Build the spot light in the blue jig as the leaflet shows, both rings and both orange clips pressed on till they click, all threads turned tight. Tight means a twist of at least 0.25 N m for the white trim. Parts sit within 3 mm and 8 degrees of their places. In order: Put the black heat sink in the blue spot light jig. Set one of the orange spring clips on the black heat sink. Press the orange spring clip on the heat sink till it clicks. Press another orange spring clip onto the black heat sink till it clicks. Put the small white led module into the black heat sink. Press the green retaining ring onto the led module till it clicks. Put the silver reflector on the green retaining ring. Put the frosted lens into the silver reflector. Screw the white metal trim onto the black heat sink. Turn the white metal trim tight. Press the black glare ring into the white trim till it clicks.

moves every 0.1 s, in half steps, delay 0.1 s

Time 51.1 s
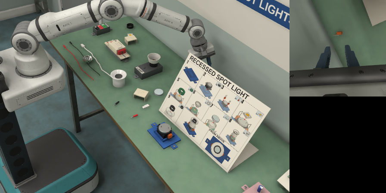C543 R584749564534594500408533478033e474670561

R520536490
R506520496
R501506498
hold
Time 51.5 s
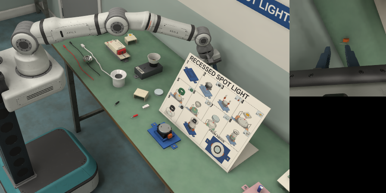C543 R590756562535594499408534478033e478685561

hold
hold
hold
R496514499496500499500
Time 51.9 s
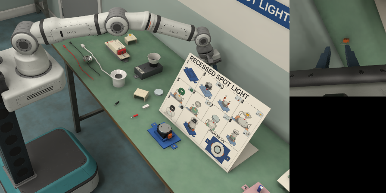C543 R591756562535594499409534478033e478684561

R494530498494498498500
R496546499
R498552499498500499500
R498552499
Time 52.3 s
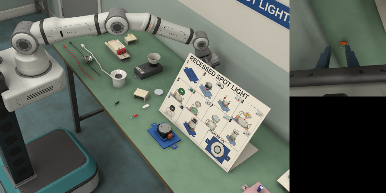C543 R590765561536593497409534477033e479686561

R500544500
R500534500
R500524500
R498514499
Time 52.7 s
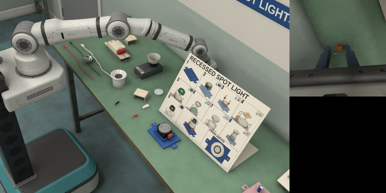C543 R590772561536593496409534477033e479690561

hold
hold
R500498500500500500467
hold
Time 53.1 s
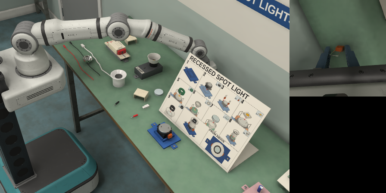C543 R590773561536593496409534477033e479691561

hold
hold
hold
hold
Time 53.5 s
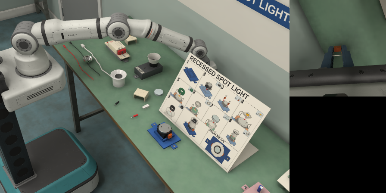C543 R590773561536593496409534477018e479691561

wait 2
R498482499
R498458499
R495426503499498502500
R484410505
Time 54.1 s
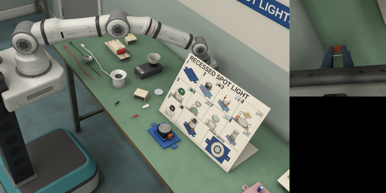C543 R589765561536593496409534476018e478686561

R455406515499496504500
R422416525498494506500
R393446532497492510500
R376478531496490511500
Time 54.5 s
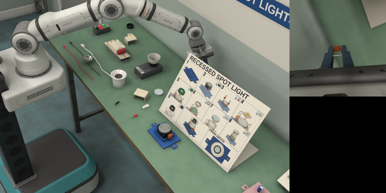C543 R578749565533594497409531473018e472666563

R368498510496490513500
R369500482496490513500
R380502450496490513500
R392502425496490513500
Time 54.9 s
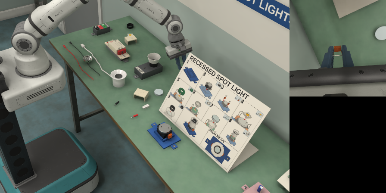C543 R549748563525597496409522464018e455640562

R402504407496490513500
R406502402496488511500
R408502401494488511500
R412502397494490511500
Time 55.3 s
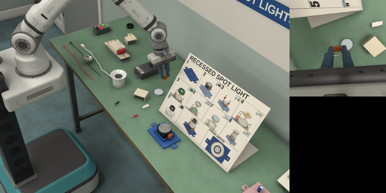C543 R529748544518598494411514456018e446631553

R424502391494490513500
R442500382494490513500
R476500374492490510500
R506502372493492508500
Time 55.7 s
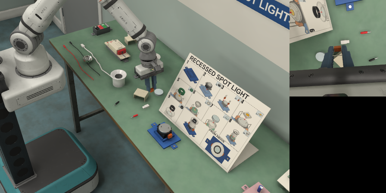C543 R516748520511599492414505449018e442628543

R532508376494494506500
R544516386496494505500
R539536412497496503500
R528556440
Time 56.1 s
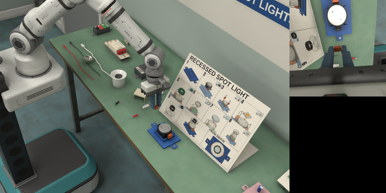C543 R523752496507599490416500446018e449639531

R516556470
R508542488
R503522499
hold
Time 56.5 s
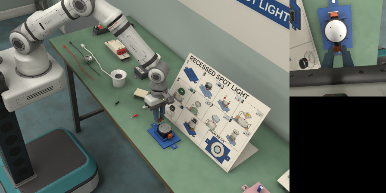C543 R526761492507599489416500446018e454645528

hold
hold
R500508500
R501518498
R501522498
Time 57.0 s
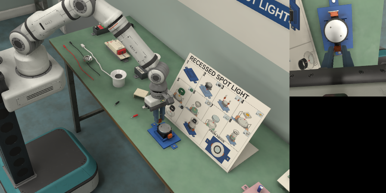C543 R526763492508599489416500446018e454646527

R501520498
R503518497
R506518494
R507522492
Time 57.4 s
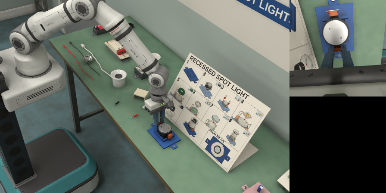C543 R526767492507599489416500446018e456648526

R506530489
R508538488
R509546484
R505506497
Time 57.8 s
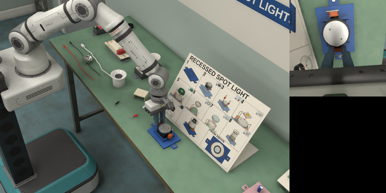C543 R526767491508599489416501446018e456649526

hold
R505500497500500500500
hold
hold
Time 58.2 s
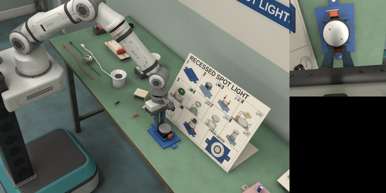C543 R526767491508599489416500446018e456649526

hold
R503502499
R500502500
R500500500
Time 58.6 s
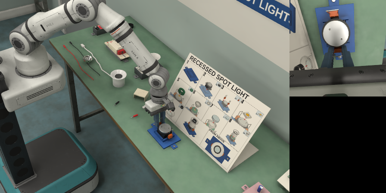C543 R526767491508599489416501446018e456649526

R497496501
R495490503
R495488503
hold
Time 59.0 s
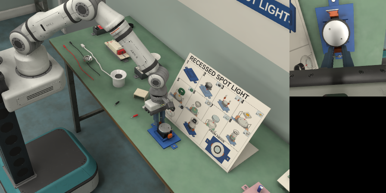C543 R526766491508599489416501446018e455647527

R499496502499502502500
hold
hold
hold
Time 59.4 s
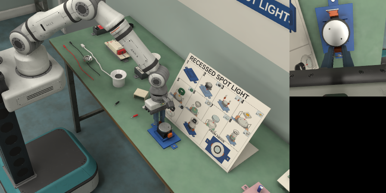C543 R526766492507599489416500446018e455648527

R497506501
R497512501500500500510
hold
R500504500
hold
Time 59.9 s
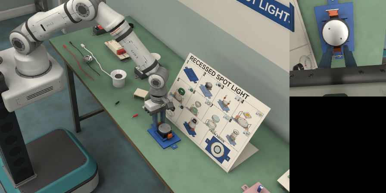C543 R526767492507599489416500446028e456648527

hold
hold
R500480500
R500458500500500500516
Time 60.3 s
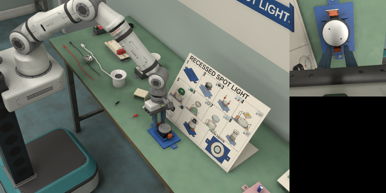C543 R526766492507599489416500446028e455648527

R499428504
R493414515500498500500
R485428552500492500500
R473456594500486500500
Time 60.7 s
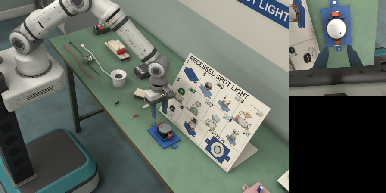C543 R525752494508599489416500445044e451641529

R467480620500474500500
R465492627502462501500
R465500627503450503500
R465502627503442503500
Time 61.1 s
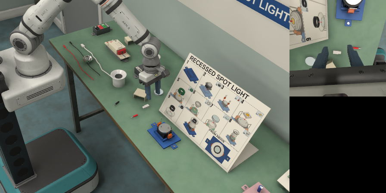C543 R518748519510599491430500428044e444631541

R464500629503436503500
R464500629503434503500
R466500630501434504500
R468500630501434504500
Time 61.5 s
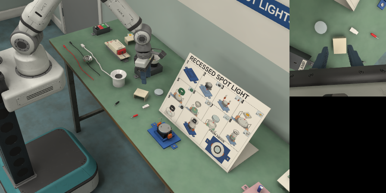C543 R511748546510599497470500405044e439625552

R468500630501432504500
R468500629501432504500
R472500630501432504500
R474500630501434504500
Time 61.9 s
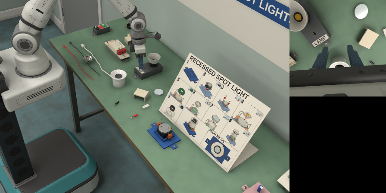C543 R504748574508600501518499402044e435622564

R474500630501434504500
R474500630501434504500
R479500630499432504500
R480498630499432502500
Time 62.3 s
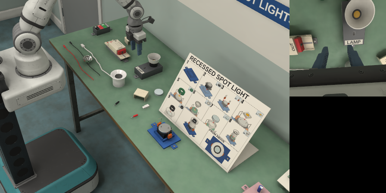C543 R499748601504600503562500422044e434623576

R480498630499434502500
R481500628499434502500
R485500630497434501500
R487500630497434501500
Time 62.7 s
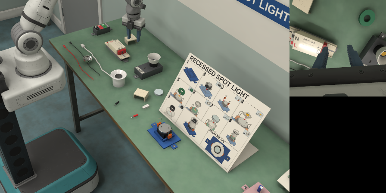C543 R495748629502600503592500460044e433627589

R486500632497440501500
R485500630497448501500
R485498630498460499500
R486502626500470500500
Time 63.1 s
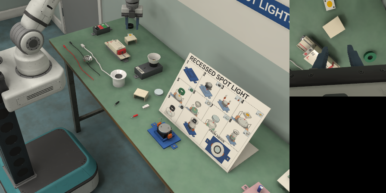C543 R491748660500600500600500504044e433637608

R488516608500482500500
R490532583502492501500
R495538547
R498536518
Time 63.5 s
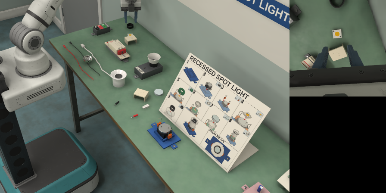C543 R489754678500600500599500513044e435647618

R501522504501500498500
hold
hold
hold
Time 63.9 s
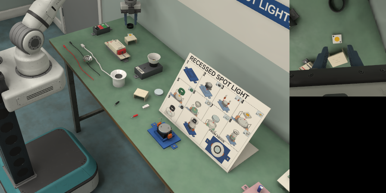C543 R489757679501600500599499513044e435648620

hold
hold
R499514497
R498532499
R497548501
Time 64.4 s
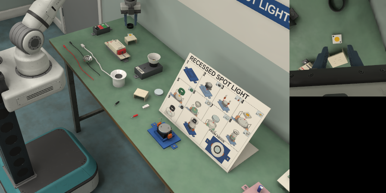C543 R489758678501600500599499513044e435649620

R499556502
R498558499
R500556500
R499544502
